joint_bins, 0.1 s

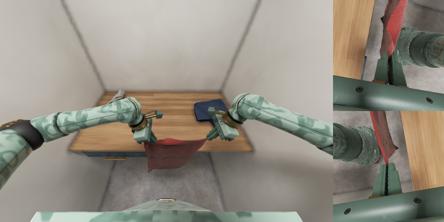R joints 56 58 -65 119 109 -91 -8, 370 -197 1114, 0 35 -94, 100 0 1, 2. L joints 64 37 -79 115 100 -88 11, 365 58 1099, -1 -35 -94, -100 0 1, 5. Torso joints 521. Base. Head 0 46. Camera 102 0 1560, 70 0 -72, 0 -100 0

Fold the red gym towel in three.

128 128 128 128 128 128 128 0 128 128 128 128 128 128 128 7 128 128 128 128 128 128
